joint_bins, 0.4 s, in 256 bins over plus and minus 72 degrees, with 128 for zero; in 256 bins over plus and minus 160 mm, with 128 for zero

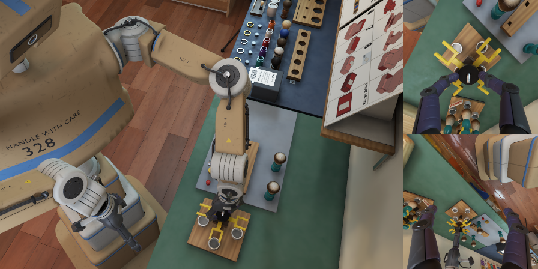R joints 115 1 -108 107 -55 11 34, 325 1 273, 6 21 -98, -97 25 0, 126, tips 0 -74 146, 0 74 147. L joints 96 21 -120 76 -64 11 39, 451 247 151, -1 0 -100, 29 96 0, 37, tips 0 23 146, 0 -31 146. Torso joints 612. Base. Camera 661 -63 1151, -39 38 -84, 66 75 2

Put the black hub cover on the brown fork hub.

128 128 128 128 128 128 128 255 128 128 128 128 128 128 127 128 128 128 128 128 128 45 128 128 128 128 128 128 128 128 128 128
